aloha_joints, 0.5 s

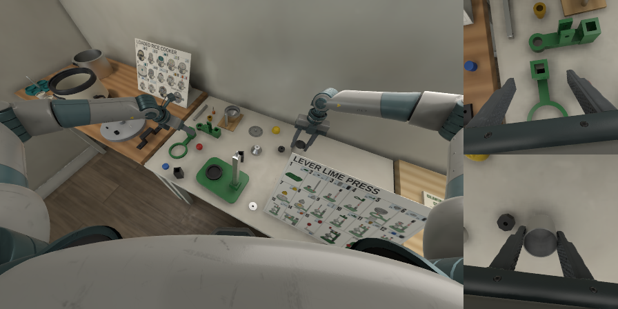R joints 84 47 -109 92 -88 70 63, 587 -317 68, -13 4 -99, -32 -95 0, 54. L joints 78 54 -102 106 -120 48 36, 656 269 94, 40 -21 -89, -47 -88 0, 93. Torso joints 774. Base. Camera 126 2 704, 53 2 -85, 4 -100 0
[1.358, 0.937, -1.782, 1.850, -2.101, 0.838, 0.628, 0.73, 1.460, 0.821, -1.902, 1.612, -1.544, 1.217, 1.100, 0.43, 0.774, 0.000, 0.000, 0.000]

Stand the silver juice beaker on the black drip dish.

[1.360, 0.937, -1.782, 1.851, -2.099, 0.839, 0.627, 0.73, 1.538, 0.684, -1.879, 1.833, -1.541, 1.276, 1.443, 0.38, 0.773, 0.000, 0.000, 0.000]
